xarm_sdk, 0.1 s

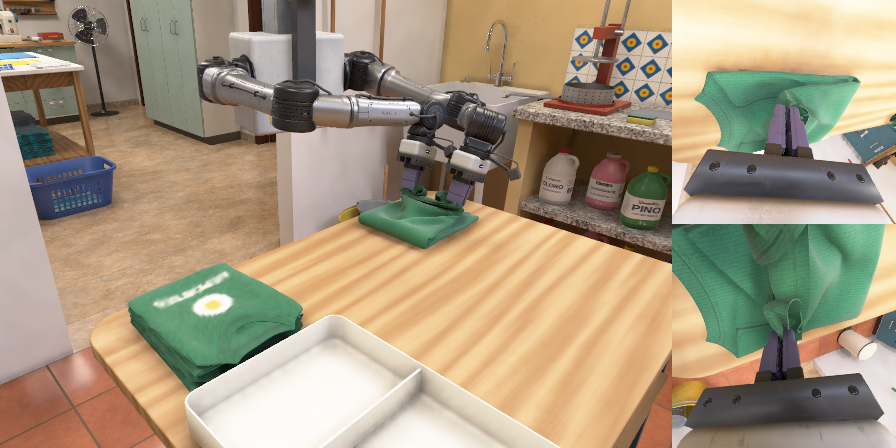R 514 76 69, 14 -32 -94, 25 -91 34, 3. L 641 109 70, 1 -35 -94, 24 -91 34, 3. Base. Camera 1389 -678 482, -77 48 -42, 52 85 1
right.set_servo_cartesian([514.1, 76.1, 68.7, 159.9, -2.7, 16.4])
right.set_gripper_position(31)
left.set_servo_cartesian([641.4, 109.1, 69.8, 159.8, 4.6, 13.4])
left.set_gripper_position(31)
base.move(0.0, 0.0, 0.0)

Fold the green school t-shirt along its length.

right.set_servo_cartesian([512.1, 83.5, 57.5, 157.7, -3.1, 16.5])
right.set_gripper_position(0)
left.set_servo_cartesian([639.5, 117.5, 57.7, 157.7, 4.6, 13.2])
left.set_gripper_position(0)
base.move(0.0, -0.1, 0.0)
